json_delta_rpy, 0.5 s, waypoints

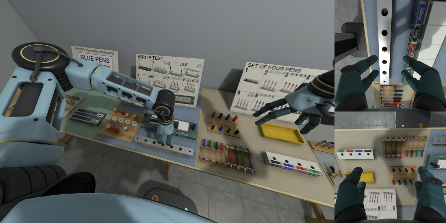R 435 -292 255, 0 0 -100, 0 100 0, 112, tips 19 -66 131, 19 66 131, -19 66 131, -19 -66 131. L 367 84 93, 1 -4 -100, 100 4 1, 52, tips 19 34 131, 19 -34 131, -19 -34 131, -19 34 131. Base. Head 15 50. Camera 127 19 568, 62 17 -77, 26 -97 0

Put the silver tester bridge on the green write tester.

{"right": {"position": {"x": 0.2, "y": 0.3, "z": -0.1}, "rotation": {"roll": -0.1, "pitch": 0.0, "yaw": 0.0}, "index": {"index_x": 0.0, "index_y": -0.1, "index_z": 0.0}, "middle": {"middle_x": 0.0, "middle_y": -0.1, "middle_z": 0.0}, "ring": {"ring_x": 0.0, "ring_y": 0.1, "ring_z": 0.0}}, "left": {"position": {"x": -18.3, "y": 19.4, "z": -55.0}, "rotation": {"roll": 2.2, "pitch": 0.3, "yaw": -1.8}, "index": {"index_x": 0.0, "index_y": -0.3, "index_z": 0.0}, "middle": {"middle_x": 0.0, "middle_y": -0.1, "middle_z": -0.1}, "ring": {"ring_x": 0.0, "ring_y": 0.1, "ring_z": -0.5}}, "head": {"pan": 0.0, "tilt": -0.1}}
